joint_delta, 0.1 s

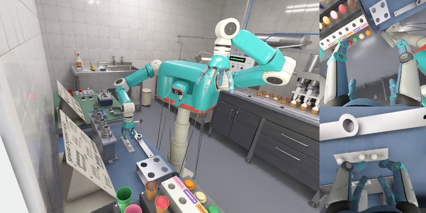R joints 51 39 -70 96 62 -80 48, 420 -177 98, 0 0 -100, 96 29 0, 39, tips 0 -27 123, 27 0 123, 0 26 123, -27 0 123. L joints 100 77 -59 99 -63 115 -37, 391 322 572, 0 0 -100, 0 -100 0, 126, tips 0 73 123, 73 0 123, 0 -73 123, -73 0 123. Torso joints 553. Base. Camera 1037 541 736, -73 -56 -39, -63 77 8

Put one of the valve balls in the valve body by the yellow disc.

R481469485455471531489499t500500500i499500500m500500500r500500500 B500500500
